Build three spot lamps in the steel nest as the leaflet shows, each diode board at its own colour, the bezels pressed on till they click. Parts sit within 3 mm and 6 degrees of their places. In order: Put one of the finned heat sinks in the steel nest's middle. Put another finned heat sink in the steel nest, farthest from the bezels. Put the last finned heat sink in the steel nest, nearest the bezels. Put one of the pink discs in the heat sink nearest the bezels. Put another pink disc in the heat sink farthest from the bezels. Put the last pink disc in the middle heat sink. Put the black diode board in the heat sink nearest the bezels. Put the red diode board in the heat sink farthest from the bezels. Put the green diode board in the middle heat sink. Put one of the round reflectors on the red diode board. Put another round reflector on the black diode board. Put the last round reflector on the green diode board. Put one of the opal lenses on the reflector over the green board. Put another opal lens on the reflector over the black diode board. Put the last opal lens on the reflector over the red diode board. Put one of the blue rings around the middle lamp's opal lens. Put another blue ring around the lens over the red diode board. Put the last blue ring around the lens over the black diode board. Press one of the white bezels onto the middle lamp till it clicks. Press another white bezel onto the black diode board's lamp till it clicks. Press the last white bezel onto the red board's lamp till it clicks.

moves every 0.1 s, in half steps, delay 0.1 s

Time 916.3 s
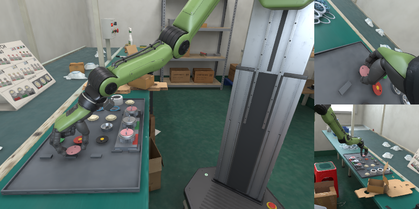C525 R441585360495600500408496460037t515520625i524573625m506572626r490540563e518521422

R568462566502500504500
R574468573502500504500
R578474577
R579478579500500502500
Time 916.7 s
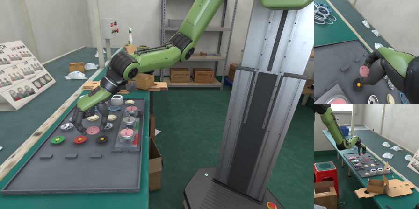C525 R455577375491600502409493460036t515520624i524572626m506572625r490541561e527525445

R579486579498500500500
R579496581
R566514568498502496500
R547530549498502494500
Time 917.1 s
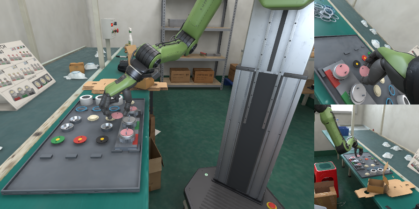C525 R471574392491600501409492460036t515520624i524572626m506572625r490541561e534521468

R529530526498500494500
R513518509
hold
hold
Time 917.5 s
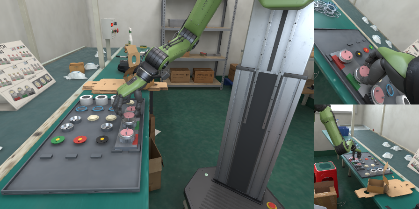C525 R476579397494600499408495461036t515520624i524572626m506572625r490541561e536520471

hold
R500502500
R500504500498500500500
R500508500
R500510500
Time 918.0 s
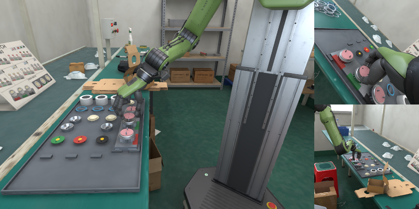C525 R476580397494600499408494461036t515520624i524572626m506572625r490541561e537520471

R500512500500502498500
R500510500t501503500m500498500
R500506500500500500500t500501500i500499500m500499500
Rt500499500i500501500m500501500
